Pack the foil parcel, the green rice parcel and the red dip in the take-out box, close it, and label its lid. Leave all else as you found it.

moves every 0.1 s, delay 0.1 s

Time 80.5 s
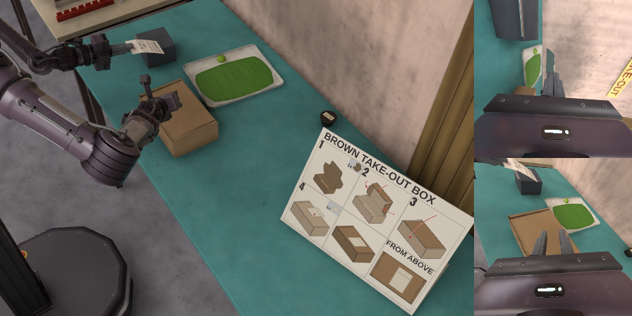C550 R453773537510552585595469508023e437694415 L416773593588515545513401507000e299724587

R533502486492489514500 L526501454500499500500e529524476
R531501487492489514500 L526503454500498501500e532523472
R525499489494491511500 L526504455500498501500e532521467
R518498492496494508500 L525506455499498500500e532519463
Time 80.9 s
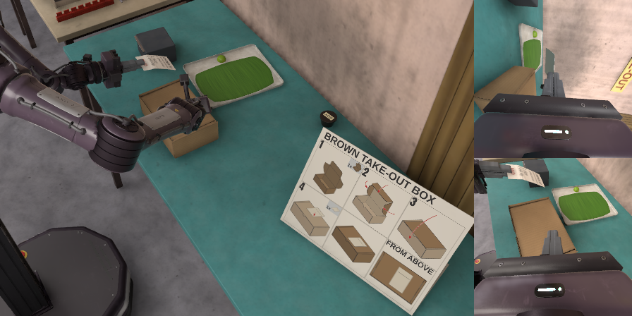C550 R467774531485560579596491525000e442690422 L428774573587516547514401507000e312734574

R508498495497496504500 L524506454499498500500
L524505454500498500500
L525505455500498501500
L525504457
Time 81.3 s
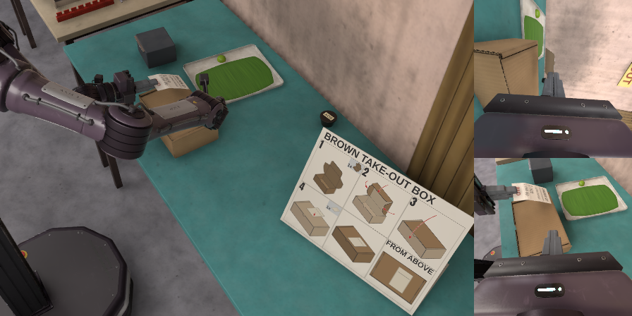C550 R471774529478561576595497530000e443689425 L440777553585516550514401508000e326740555

L521503465499499500500
L515502475499499500500
L506501487
hold
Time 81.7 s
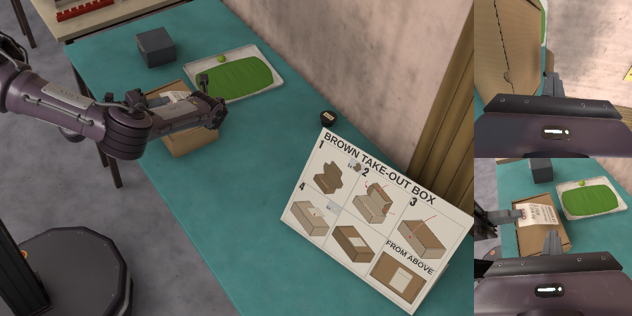C550 R471774529478561576595497530000e443689425 L448779538584517551515401509000e334740542

L498499501500500500500
hold
hold
hold
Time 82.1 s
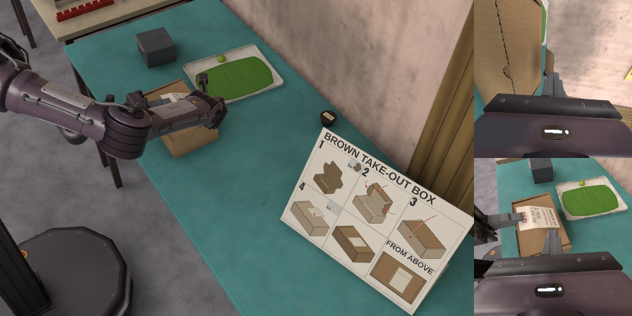C550 R471774530478561576595497530000e443689425 L448779539584517552515402509000e334740542

hold
R499500500
R499500500 L498499501
hold
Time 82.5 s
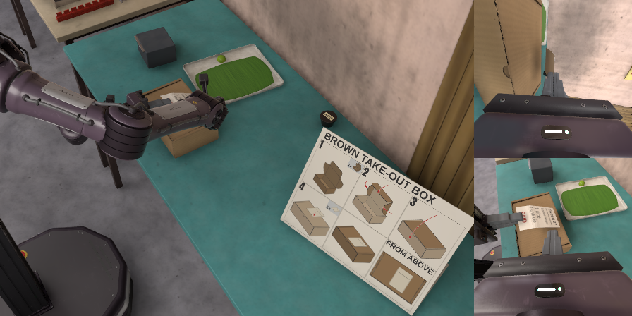C550 R471774529478561576595497530000e443689425 L448779538584517552515402509000e334740542

L498499501
hold
hold
Le507497504
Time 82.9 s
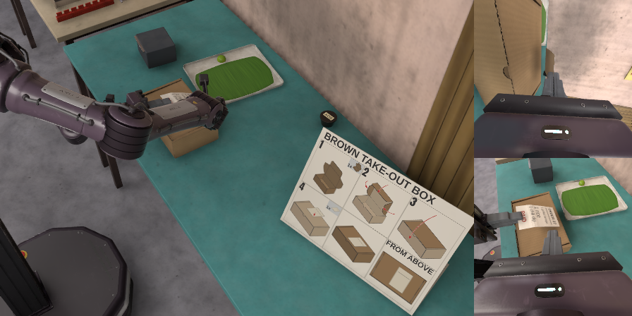C550 R471774529478561576595497530000e443689425 L448779539584517551515402509000e334740543

Le513495510
Le515493512
Le516493512
Le516492511
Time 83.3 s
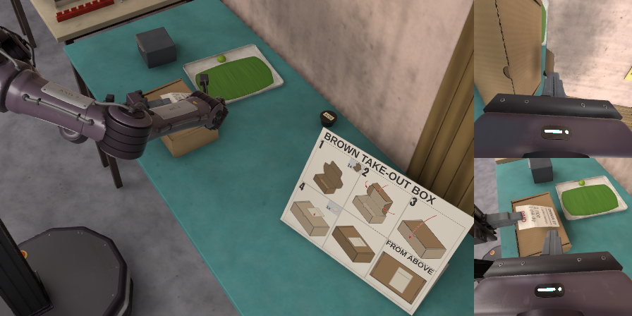C550 R471774529478561576595497530000e443689426 L448779539584517551515402509000e339737548

Le516492510
R496502506 L498506500
R493506515 L498514500
R489510525 L496518498e503501487
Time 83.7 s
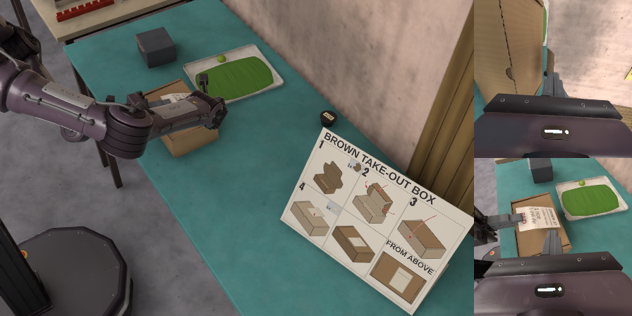C550 R470776532478561576595497530000e443691428 L448782539584517552515401509000e343736548

R487513533 L493518497e502501487
R485517535500500500500 L493514497
R486519531 L494508498
R489519521 L497503498
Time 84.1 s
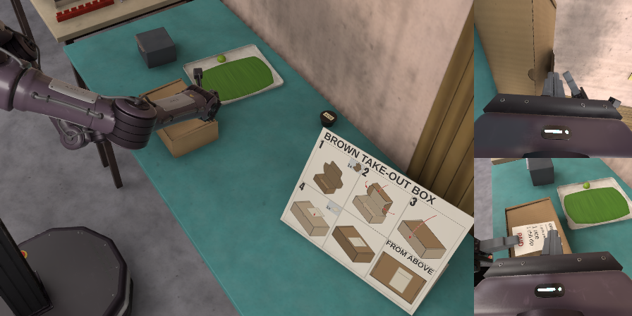C550 R465783547477561576595497530000e443697440 L446788538584517552515401509000e342736544

R493518511 L498501499
R497516504
R498516501 L498499500500500500513
R498511500
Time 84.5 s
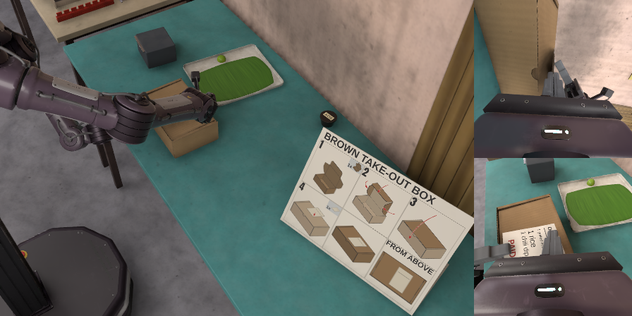C550 R463791550477561576595497530000e441702446 L446789537584517551515402509000e342736544

R498504500
hold
hold
hold
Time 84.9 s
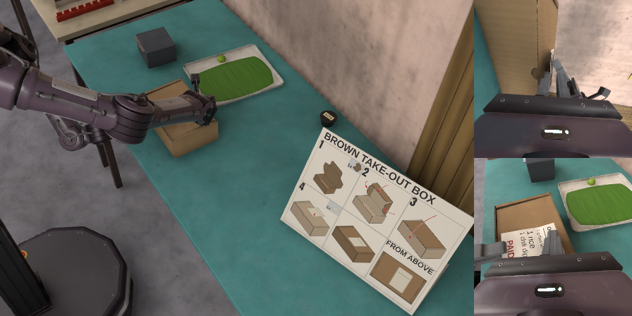C550 R463791550478560577595497530000e440702447 L446789537584517551515402509013e342736544

hold
L493498497
R499504498499500500521 L484497491
R498499497 L473495486
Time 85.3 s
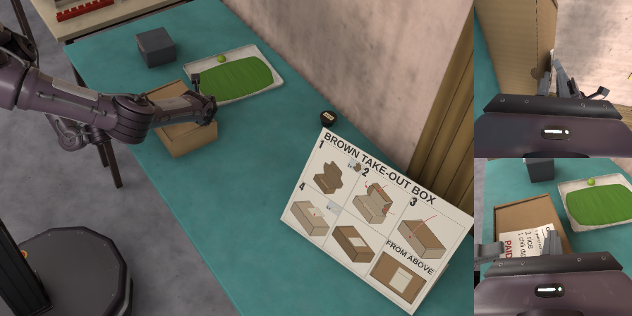C550 R464791550478560577595497530000e440702447 L443788536584517552515402509013e341737544

R497492494 L466492484500500500540
R497490489 L468490493500499500540e478507505
R497495482 L473489503500499499540e475507509
R497506483 L471487511500500499540e469506516
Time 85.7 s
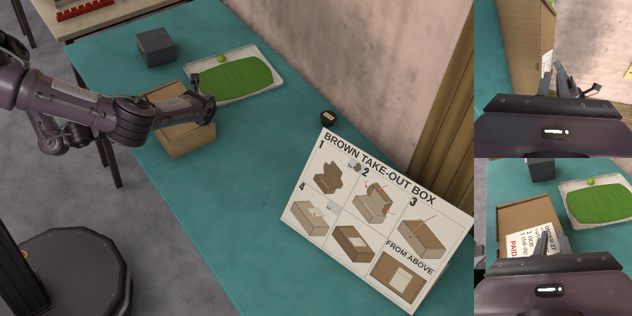C550 R463789545478561576595497530021e441700441 L430785532584518552515402509026e331740547

R498515493 L465484515500500500540e460505520
R498513500 L466485516500500500530e461503516
L473488513e470501511
R497502499 L486493508501500499500e483500505
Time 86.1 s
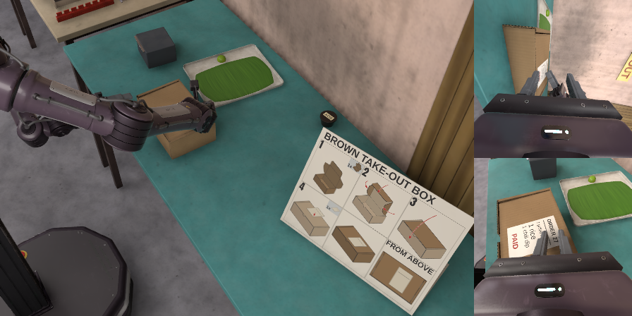C550 R463791544478560577595496530021e440702441 L416778538584518551516402510070e315741555

R496493502 L496498503
R492490513
R484494525
R483505522
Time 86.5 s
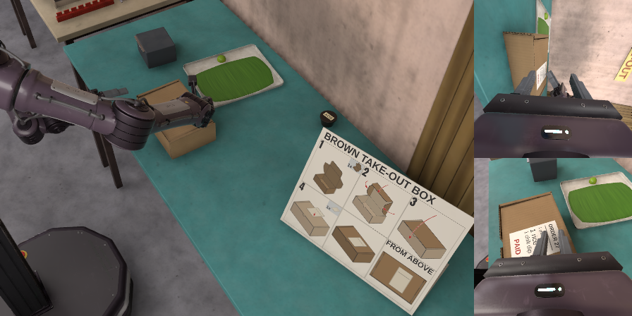C550 R459789549477561576595497530021e441701443 L416778539584518552515402509070e313741555

R490513511
R496512502
hold
R497502495 L501500500
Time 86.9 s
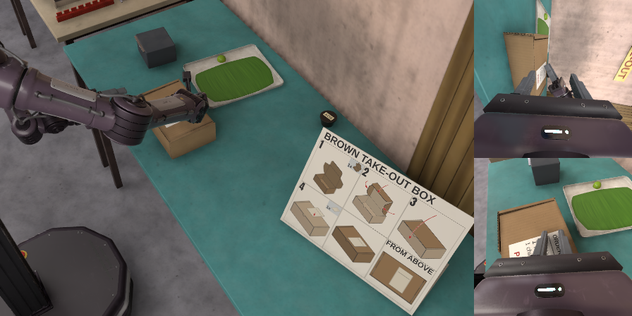C550 R457791553478559577595497530021e440703446 L415778539584517552515401509070e313741555

R494493493 Le497501498
R482491487
R466495479 Le495501496
R467506480
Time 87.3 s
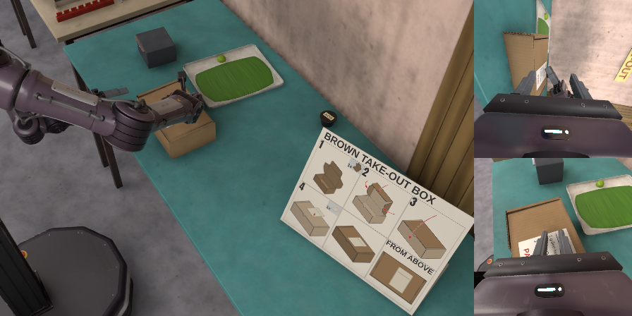C550 R449790547478561576595497530021e440701436 L416778539584517552515402509070e312742554

R483513491 L497499499
R496513499
hold
R501502497
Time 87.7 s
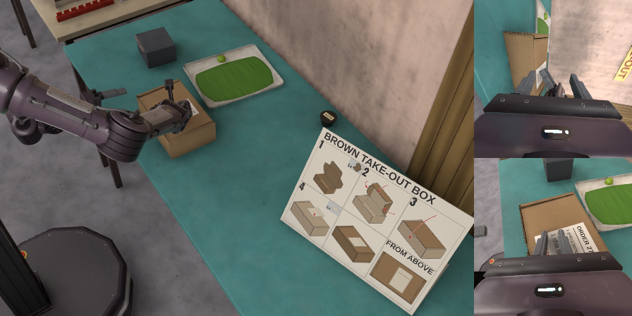C550 R445792546478559577595496530021e439703435 L415778539584517552515402509070e311741554

R502493492
R508490484
R515494475
R512505477
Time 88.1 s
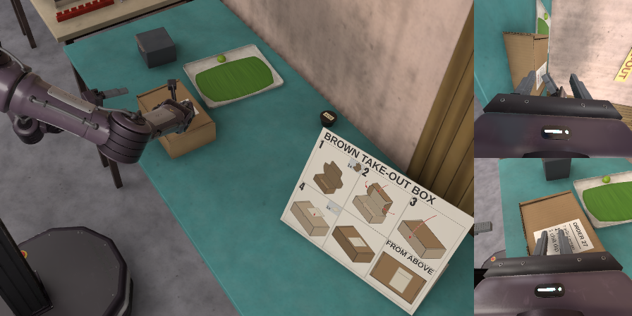C550 R449790539478561576595497530021e440700430 L416778539584517552515402509070e311742554

R505514489
R499513499
hold
hold
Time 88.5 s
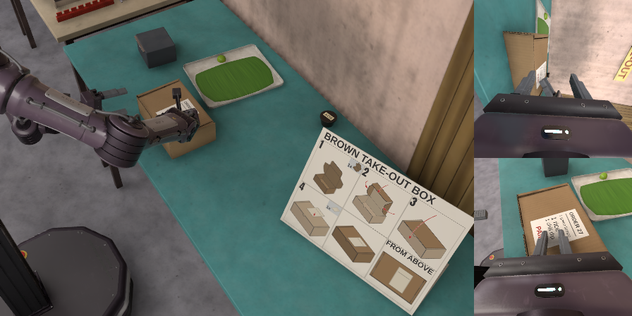C550 R451792537477559577595496530021e439701430 L415778539584517552515402509070e311741554

hold
hold
hold
R499499495
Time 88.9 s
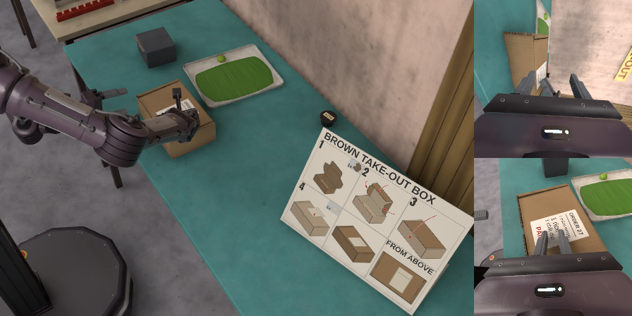C550 R451792537477559578595497530021e439701430 L415778539584517552515402509070e312742554

R500488493497501500540
R503474488499500500540
R507467479500500500540
R509467471500500500540
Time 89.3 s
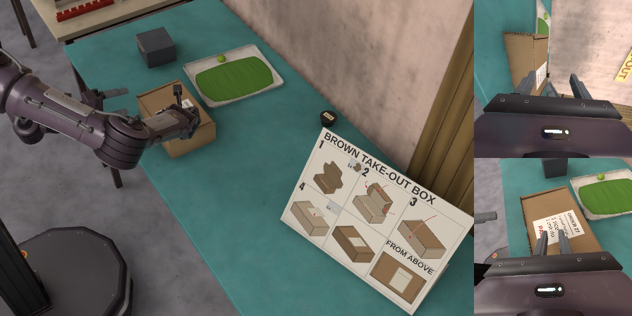C550 R453783531478561576595497530029e440695422 L416778539584517552515402509070e311742554

R510470467500500500540
R511473467500500500526
R510475469
R508480475
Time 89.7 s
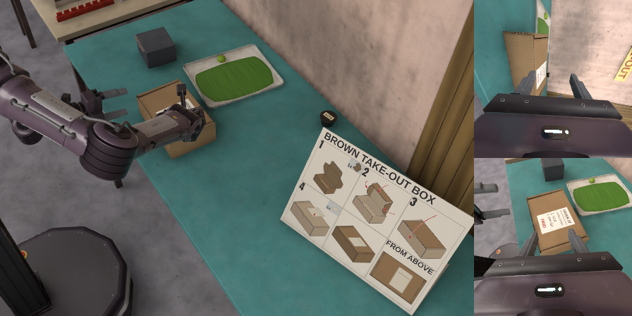C550 R458771516478561576596497529063e437685409 L416778539584517552515402509070e311742554

R505485482
R501492491
hold
hold
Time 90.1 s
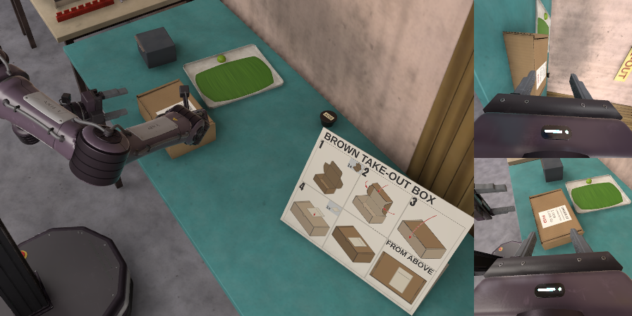C550 R460767511478561576595497530070e435683405 L416778539584517552515402509070e311742554

hold
hold
hold
hold
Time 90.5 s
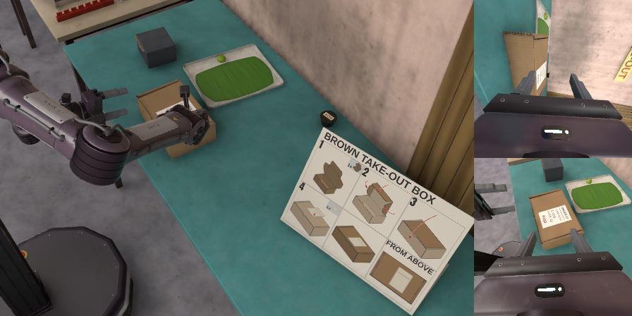C550 R460767511478561576595498530070e436683405 L416778539584517552515402509070e311742554

hold
hold
hold
hold
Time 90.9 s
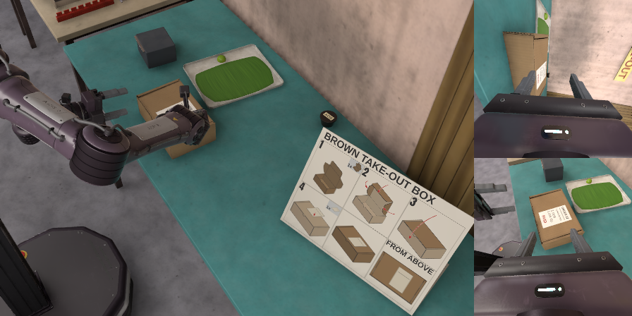C550 R460767511478561576595498530070e436683405 L416778539584517552515402509070e311742554

done
